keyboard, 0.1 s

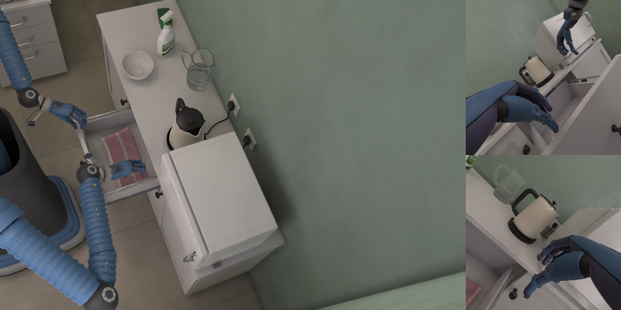R -102 1892 707, 36 92 15, 85 -39 35, 56, tips 15 6 144, 23 77 142, 6 77 142, -10 78 137. L -359 1954 934, 49 85 -17, -86 50 1, 22, tips 15 -23 144, 23 -60 142, 6 -60 142, -10 -60 138. Camera 2775, 16 91 39, 99 -17 0

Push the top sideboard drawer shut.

R> s1 z3 L> a19 f11 w1 i1 e3 l2
